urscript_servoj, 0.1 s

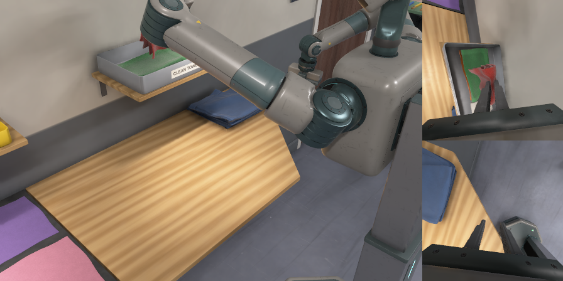R joints 101 65 -120 128 -103 69 -37, 470 -346 172, 8 1 -100, -98 -21 -8, 42. L joints 117 23 -95 83 79 -79 -28, 795 100 563, 64 0 -77, 77 0 64, 11. Torso joints 807. Base. Camera -299 1010 1015, 56 -61 -56, -73 -68 0
servoj([1.7636, 1.1399, -2.1006, 2.2394, -1.8020, 1.1977, -0.6521]) # right
rq_move(171) # right
servoj([2.0368, 0.3978, -1.6602, 1.4485, 1.3737, -1.3706, -0.4859]) # left
rq_move(233) # left
set_torso([0.807])
set_base([0.000, 0.000, 0.0000])

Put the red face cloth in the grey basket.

servoj([1.9870, 0.3538, -1.6823, 1.3139, 1.2925, -1.2710, -0.5468]) # left
rq_move(237) # left
set_base([0.000, 0.000, 0.0002])
